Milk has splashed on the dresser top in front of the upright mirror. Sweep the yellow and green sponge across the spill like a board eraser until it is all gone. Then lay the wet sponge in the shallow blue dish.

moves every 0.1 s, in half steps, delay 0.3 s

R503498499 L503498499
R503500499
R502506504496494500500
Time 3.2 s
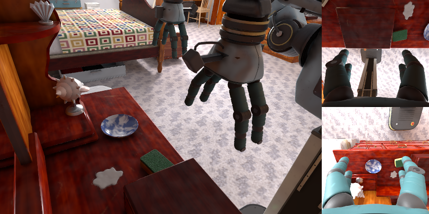C534 R510555421500600500548500412112t519434631i519566631m481566631r481434631e579493455 L529554325500600500452500588111t519566631i519434631m481434631r481566631e593515285

R498516511491488499500e494532525
R495532516482476499500e488556542
R491552515475464499500e481584554 L504500500
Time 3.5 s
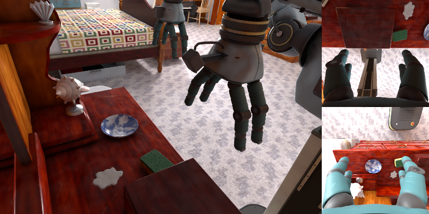C534 R510555421500600500548500412112t519434631i519566631m481566631r481434631e579494455 L529553325500600500452500588111t519566631i519434631m481434631r481566631e593515285

R486572503468450499500e471612559
R484592481462436500500e453638554
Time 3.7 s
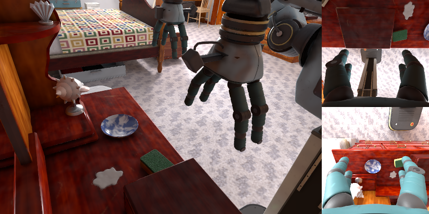C534 R510556421501600498550498414112t519434631i519566631m481566631r481434631e579495456 L529553325500600500452500588111t519566631i519434631m481434631r481566631e593515285

R482608449461420502500e437656539
R481620409461406507500e419664514
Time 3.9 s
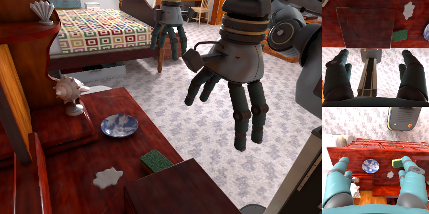C534 R509561423502600490559491420112t519434631i519566631m481566631r481434631e577504463 L529553325500600500452500588111t519566631i519434631m481434631r481566631e593515285

R480622371466396510500e399660481
R485618336473390514500e387650447 Le500502504
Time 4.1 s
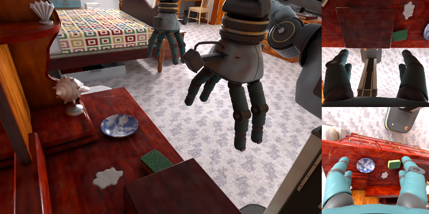C534 R508568422504598480572483432112t519434631i519566631m481566631r481434631e573516467 L529553325500600500452500588111t519566631i519434631m481434631r481566631e593515285

R491606314480386518500e379630417
R498590304490386524500e383600396
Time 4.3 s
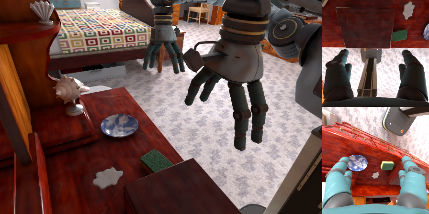C534 R506577415509595471586478454112t519434631i519566631m481566631r481434631e566528467 L529554326500600500452500588111t519566631i519434631m481434631r481566631e593515285

R504568306498390529500e387566377
R508548322506398532500e403538375
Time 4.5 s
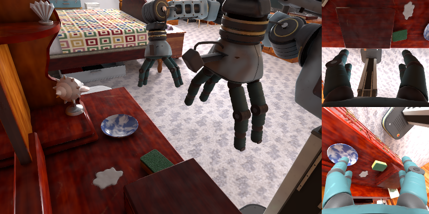C534 R505584407514594468594478475112t519434631i519566631m481566631r481434631e562534465 L529554325500600500452500588111t519566631i519434631m481434631r481566631e593515285

R509528346511408532500e419512380 L505498499
R509514377512424531500e439500397
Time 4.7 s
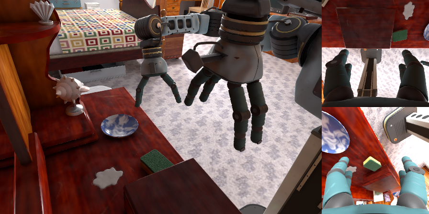C534 R504594388519593470598484514112t519434631i519566631m481566631r481434631e548546454 L529554325500600500452500588111t519566631i519434631m481434631r481566631e593514285

R507506411510444525500e458490423
R507502443506464518500e475492449
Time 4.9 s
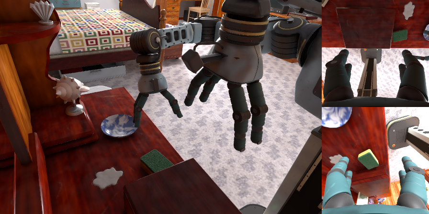C534 R504598374519595477591491540112t519434631i519566631m481566631r481434631e541548444 L529554325500600500452500588111t519566631i519434631m481434631r481566631e593514285

Re488496474
hold
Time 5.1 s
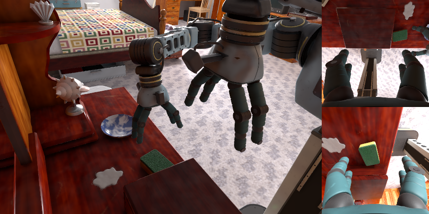C534 R504599365516597484581497558112t519434631i519566631m481566631r481434631e537548437 L529554325500600500452500588111t519566631i519434631m481434631r481566631e593514285

hold
hold
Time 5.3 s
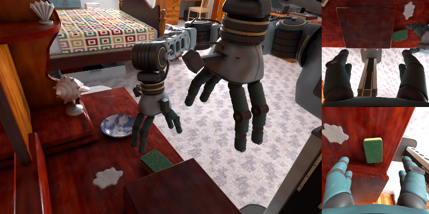C534 R504599361513598487576499565112t519434631i519566631m481566631r481434631e536547434 L529554325500600500452500588111t519566631i519434631m481434631r481566631e593514285

hold
hold
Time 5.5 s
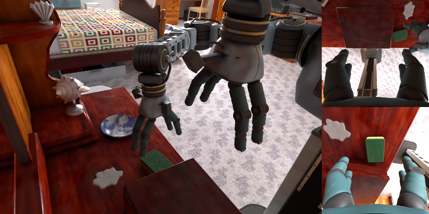C534 R504599360512598487574500567112t519434631i519566631m481566631r481434631e535547434 L529553325500600500452500588111t519566631i519434631m481434631r481566631e593514285

hold
R504496500
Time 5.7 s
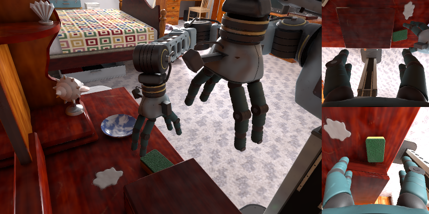C534 R504599360512598487574500567112t519434631i519566631m481566631r481434631e535547434 L529553325500600500452500588111t519566631i519434631m481434631r481566631e593514285

R505496499
hold
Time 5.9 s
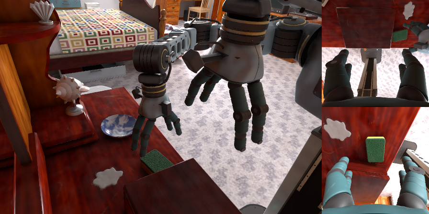C534 R504599360512598487574500567112t519434631i519566631m481566631r481434631e535547434 L529554325500600500452500588111t519566631i519434631m481434631r481566631e593514285

R505498499
hold
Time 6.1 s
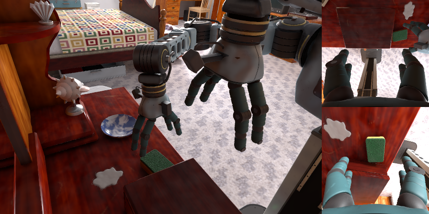C534 R505599360512598487574500567112t519434631i519566631m481566631r481434631e535547434 L529554325500600500452500588111t519566631i519434631m481434631r481566631e593514285

hold
R503520499t500502500i500498500m500498500r500502500
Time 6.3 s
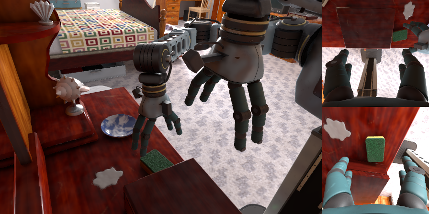C534 R505599360512598487574500567112t519434631i519566631m481566631r481434631e535547434 L529554325500600500452500588111t519566631i519434631m481434631r481566631e593514285

R503542499t500512500i500488500m500488500r500512500
R503574499
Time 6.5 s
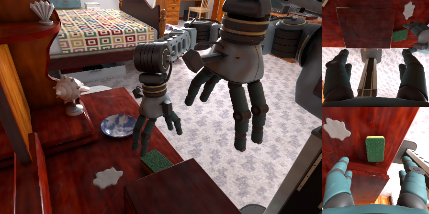C534 R505599360512598487574500567112t519434631i519566631m481566631r481434631e535547434 L529554325500600500452500588111t519566631i519434631m481434631r481566631e593514285

R503594499t500511500i500489500m500489500r500511500
R504598500t500503501i500495501m500495501r500505501
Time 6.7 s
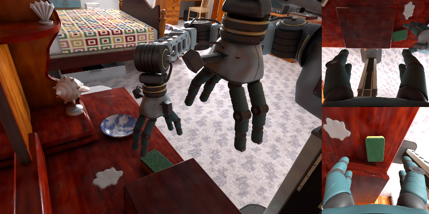C534 R505600360512598487574500567112t519436631i519565631m481565631r481435631e536548434 L529553325500600500452500588111t519566631i519434631m481434631r481566631e593514285

R504590500t500516501i500476501m500476501r500524501
R504574500t500503500i500495500m500495500r500505500
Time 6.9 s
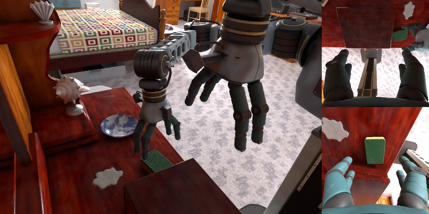C534 R505604360512598487574500567098t519444632i519557632m481557632r481443632e536549434 L530553325500600500452500588111t519566631i519434631m481434631r481566631e593514285

R504560500t500516500i500476499m500476499r500524499
R503540499t500494498i500509498m500509498r500491498
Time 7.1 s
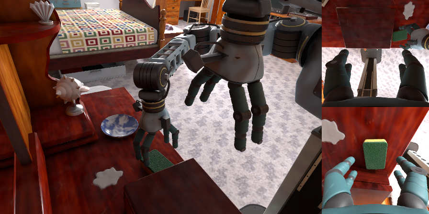C534 R505612360512598487574499567090t519447632i519553632m481553632r481447632e536551433 L529554325500600500452500588111t519566631i519434631m481434631r481566631e593514285

Rt500494499
Rt500491499i500515498m500515498r500485498
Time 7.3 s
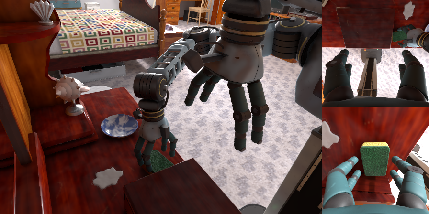C534 R505619360512598487574500567070t519456632i519542633m481542633r481458633e536554433 L529554325500600500452500588111t519566631i519434631m481434631r481566631e593514285

Ri500507499m500507499r500493499
Ri500502500m500502500r500498500
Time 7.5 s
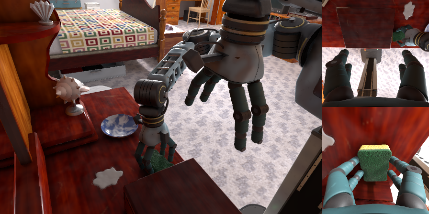C534 R505623360512598487574500567069t519456632i519541632m481541632r481459632e536555432 L530553325500600500452500588111t519566631i519434631m481434631r481566631e593514285

hold
Rt500505500i500494500m500494500r500506500
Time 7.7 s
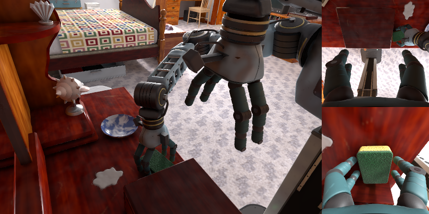C534 R505624360512598487574500567083t519450631i519550631m481549631r481450631e536555432 L529554325500600500452500588111t519566631i519434631m481434631r481566631e593514285

Rt500511500i500488500m500488500r500512500
Rt500511500i500488500m500488500r500512500
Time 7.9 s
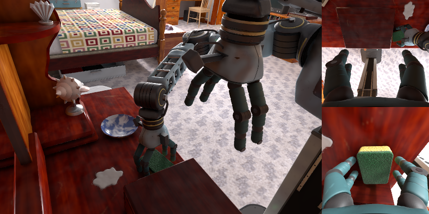C534 R505624360512598487574500567085t519450631i519551631m481551631r481449631e536555432 L529554325500600500452500588111t519566631i519434631m481434631r481566631e593514285

Rt500511500i500489500m500489500r500511500
Rt500503500i500495500m500495500r500505500
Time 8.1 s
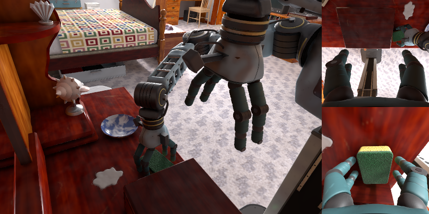C534 R505624360512598487574500567083t519451631i519550631m481549631r481450631e536555432 L530553325500600500452500588111t519566631i519434631m481434631r481566631e593514285

Rt500504500i500496500m500496500r500504500
Ri500495500m500495500r500505500
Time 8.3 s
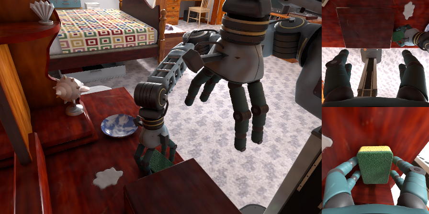C534 R505624360512598487574500567067t519459631i519542631m481542631r481458631e536555432 L529554325500600500452500588111t519566631i519434631m481434631r481566631e593514285

Rt500507499i500489499m500489499r500511499
Rt500511498i500483497m500483497r500517497
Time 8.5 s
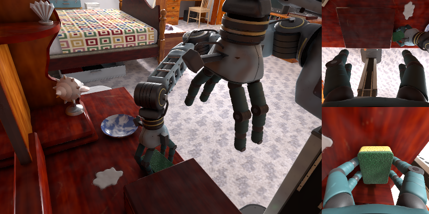C534 R505624360512598487574500567061t519462631i519538631m481538631r481462631e536555432 L529554325500600500452500588111t519566631i519434631m481434631r481566631e593514285

Rt500511498i500483497m500483497r500517497
Rt500510499
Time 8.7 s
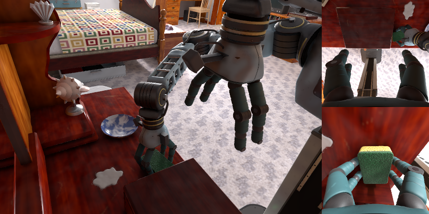C534 R505624360512598487574500567059t519463631i519538631m481537631r481463631e536555432 L529554325500600500452500588111t519566631i519434631m481434631r481566631e593514285

Rt500507500i500491499m500491499r500509499
R502494501t500505500i500494500m500494500r500506500
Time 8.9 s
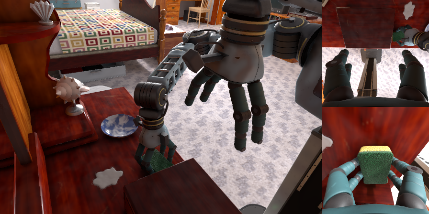C534 R505624360512598487574500567048t519468630i519532631m481531631r481469631e536555432 L529554325500600500452500588111t519566631i519434631m481434631r481566631e593514285

R495474501i500496500m500496500r500504500
R486454501500502500500t500503500i500496500m500496500r500504500
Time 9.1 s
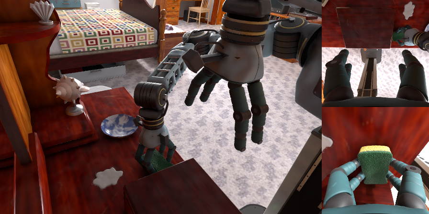C534 R505624360512598487574500567043t519470630i519529630m481528630r481472630e536555432 L529554325500600500452500588111t519566631i519434631m481434631r481566631e593514285

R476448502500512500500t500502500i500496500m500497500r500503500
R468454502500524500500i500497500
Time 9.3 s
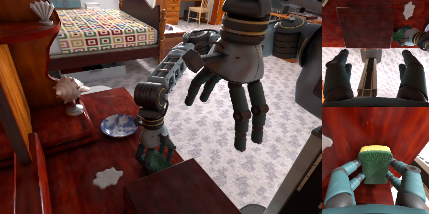C534 R505624360512598487574500567043t519471631i519530631m481529631r481471631e536555432 L529554325500600500452500588111t519566631i519434631m481434631r481566631e593514285

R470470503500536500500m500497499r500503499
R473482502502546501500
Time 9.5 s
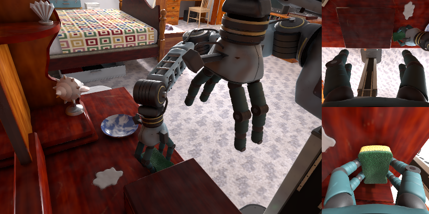C534 R504620360512598487575500566045t519470631i519531631m481530631r481470631e536554432 L529554325500600500452500588111t519566631i519434631m481434631r481566631e593514285

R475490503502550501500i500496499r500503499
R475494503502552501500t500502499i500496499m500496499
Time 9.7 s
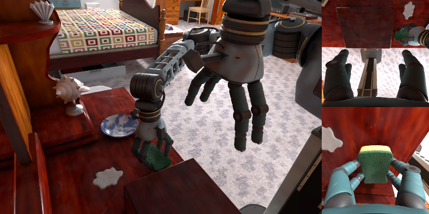C534 R502617360511598486578500563046t519470631i519531632m481531632r481469632e536553432 L529554325500600500452500588111t519566631i519434631m481434631r481566631e593514285

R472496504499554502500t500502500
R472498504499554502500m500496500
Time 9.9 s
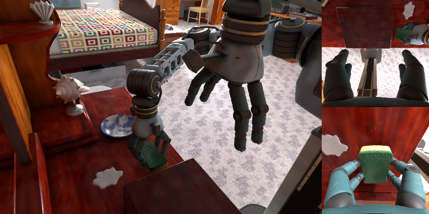C534 R499616360510598485584500554047t519469631i519532632m481532631r481469631e536553432 L529554325500600500452500588111t519566631i519434631m481434631r481566631e593514285

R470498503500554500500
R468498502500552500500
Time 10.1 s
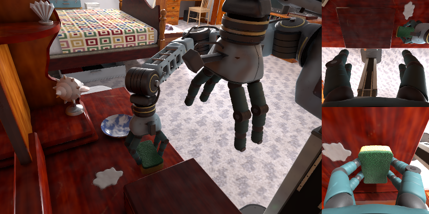C534 R496615361507599484592500539048t519469631i519533631m481532631r481468631e536553432 L529554325500600500452500588111t519566631i519434631m481434631r481566631e593514285

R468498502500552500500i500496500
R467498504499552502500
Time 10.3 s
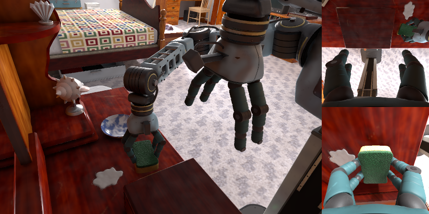C534 R494615361504598483597500525049t519468631i519533631m481533631r481468631e536553433 L529554325500600500452500588111t519566631i519434631m481434631r481566631e593514285

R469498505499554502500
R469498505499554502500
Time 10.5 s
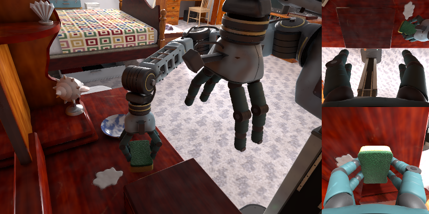C534 R491615361502598483599500511049t519468631i519533631m481533632r481468631e536553432 L529553325500600500452500588111t519566631i519434631m481434631r481566631e593514285

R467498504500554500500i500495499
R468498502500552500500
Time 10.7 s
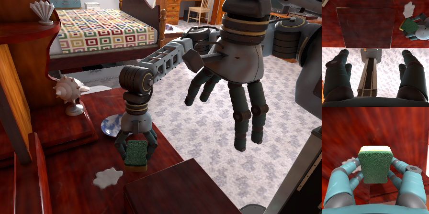C534 R488615362500598482600500497050t519468631i519534632m481533632r481468631e535553432 L529554325500600500452500588111t519566631i519434631m481434631r481566631e593514285

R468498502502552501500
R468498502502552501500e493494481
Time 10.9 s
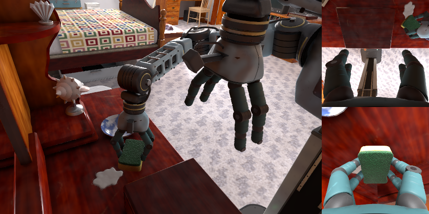C534 R486615362497598482598500483050t519468631i519534632m481533632r481468631e535553431 L529553325500600500452500588111t519566631i519434631m481434631r481566631e593514285

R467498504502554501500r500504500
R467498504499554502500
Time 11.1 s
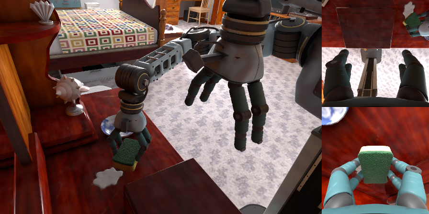C534 R484615362496598483596499472050t519468631i519534632m481533632r481468631e535553430 L529553325500600500452500588111t519566631i519434631m481434631r481566631e593514285

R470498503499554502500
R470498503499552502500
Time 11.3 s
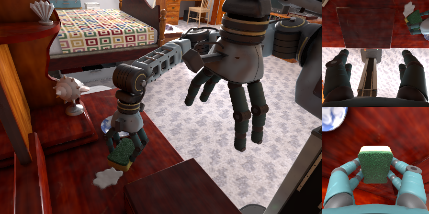C534 R480615363493599485590500456049t519468631i519534631m481533632r481468631e534553429 L529554325500600500452500588111t519566631i519434631m481434631r481566631e593515285

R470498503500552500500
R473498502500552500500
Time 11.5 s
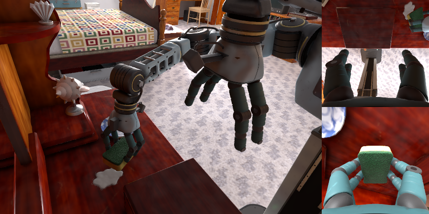C534 R477615363490598486583500443049t519468632i519533631m481533632r481467631e534553427 L529554325500600500452500588111t519566631i519434631m481434631r481566631e593515285

R476498502500552500500
R480500502502552501500
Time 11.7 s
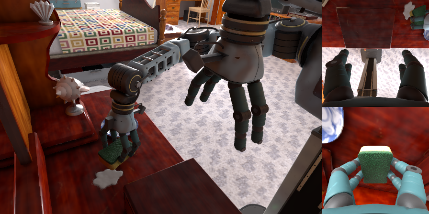C534 R475615363489598487576500435049t519468632i519533631m481533632r481467632e534553427 L529553325500600500452500588111t519566631i519434631m481434631r481566631e593515285

R478504501502544501500
R475512503502536501500
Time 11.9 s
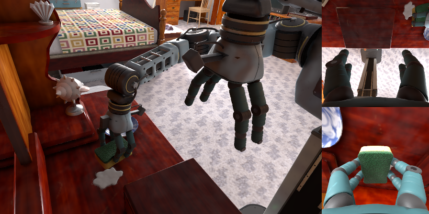C534 R472615364487598489564500423049t519468632i519533631m481533632r481467632e533553424 L529554325500600500452500588111t519566631i519434631m481434631r481566631e593515285

R468524502
R467534504499512502500
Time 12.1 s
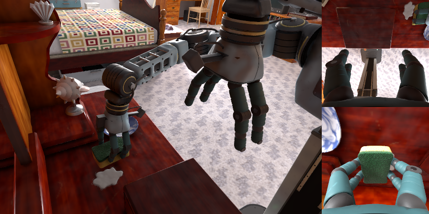C534 R471616364486599491552500415049t519468632i519533631m481533632r481467632e533553422 L529554325500600500452500588111t519566631i519434631m481434631r481566631e593515285

R476528502
R487518502
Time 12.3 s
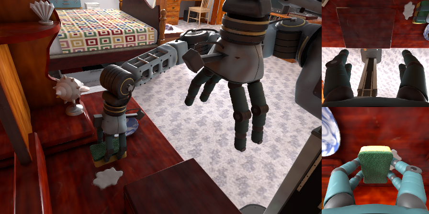C534 R468617364485599493544500410049t519468632i519533631m481533632r481467632e532553420 L529553325500600500452500588111t519566631i519434631m481434631r481566631e593515285

hold
R502500501
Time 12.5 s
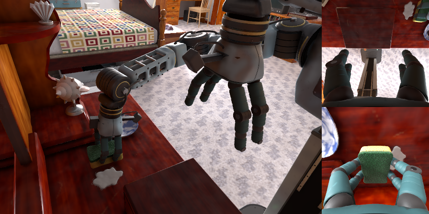C534 R465619364485599493541500409049t519468632i519533631m481533632r481467632e532554417 L529554325500600500452500588111t519566631i519434631m481434631r481566631e593515285

hold
hold
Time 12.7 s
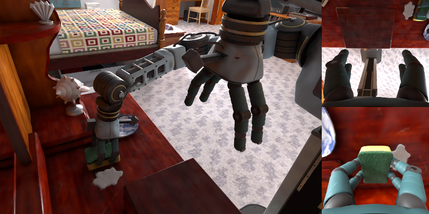C534 R464621364484598493541500409049t519468632i519533631m481533632r481467632e532555417 L529554325500600500452500588111t519566631i519434631m481434631r481566631e593514285

R503510499
R504522498
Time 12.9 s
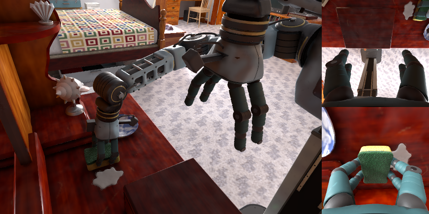C534 R464621364484598493541500409049t519468632i519533631m481533632r481467632e532555417 L529553325500600500452500588111t519566631i519434631m481434631r481566631e593514285

R509524485
R518518467
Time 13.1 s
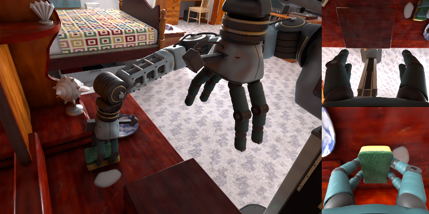C534 R464621364484598493541500409049t519468632i519533631m481533632r481467632e532555417 L529553325500600500452500588111t519566631i519434631m481434631r481566631e593515285

R529508445
R538504427
